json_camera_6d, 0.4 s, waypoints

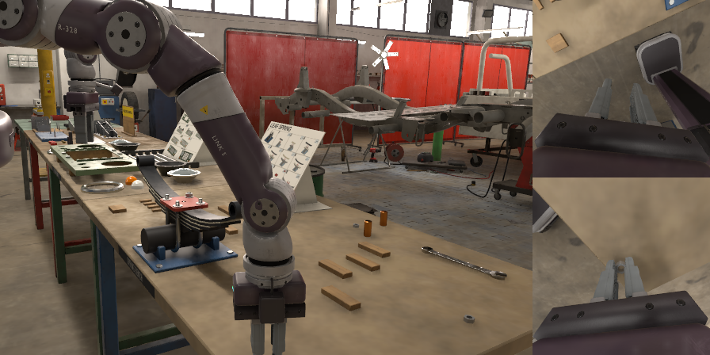R 2 255 658, -1 98 21, 99 -1 11, 16. L -485 -105 1244, -3 98 20, -3 20 -98, 32. Base. Camera 425, 2 -98 -20
{"right": {"position": [0.002, 0.255, 0.658], "rotation": [-0.113, -0.208, 0.972, 0.993, -0.011, 0.114], "gripper": 0.016}, "left": {"position": [-0.485, -0.105, 1.244], "rotation": [0.999, 0.036, -0.024, -0.031, 0.200, -0.979], "gripper": 0.032}, "base": [0.000, 0.000, 0.000]}

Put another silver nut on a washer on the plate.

{"right": {"position": [-0.024, 0.184, 0.700], "rotation": [-0.667, -0.165, 0.727, 0.745, -0.125, 0.655], "gripper": 0.000}, "left": {"position": [-0.486, -0.105, 1.245], "rotation": [0.999, 0.038, -0.027, -0.034, 0.196, -0.980], "gripper": 0.032}, "base": [0.000, -0.001, 0.000]}
